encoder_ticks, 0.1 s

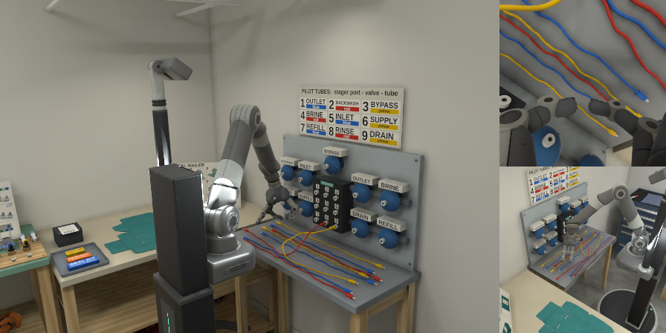R joints -20 25 12 112 -38 42 -84, 556 229 117, 24 -7 -97, -55 81 -20, 14, tips 0 -20 157, 30 125 157, 0 18 160, -30 122 159. Torso joints 721. Base. Camera -611 -1155 810, 56 80 -23, 81 -58 -4
1823,2333,2188,3321,1611,2531,1087,14,0,-20,157,30,125,157,0,18,160,-30,122,159,721,0,0,2048

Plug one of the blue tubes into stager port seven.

1876,2351,2256,3311,1672,2515,973,15,0,-20,158,30,125,157,0,18,160,-30,126,156,721,0,0,2048
